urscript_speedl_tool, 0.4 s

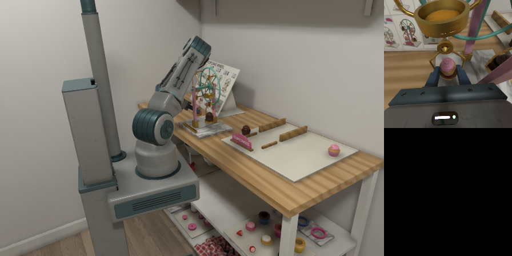R -9 517 1462, 71 59 38, 47 0 -88, 41. Base. Camera 1464, -2 39 92, 100 5 0

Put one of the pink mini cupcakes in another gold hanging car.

speedl(in_tool([-0.003, 0.000, 0.002, 0.00, 0.00, 0.00]), a=5)
rq_move(151)
set_base([0.000, 0.000, 0.000])
